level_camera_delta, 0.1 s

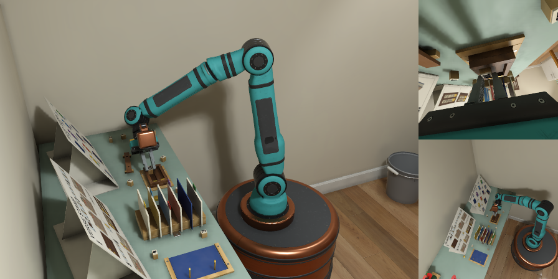R -242 914 1353, 28 65 -70, 93 0 37, 19. Camera 960, 0 50 86, 100 1 0

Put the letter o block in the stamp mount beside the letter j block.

R499500500501500500515
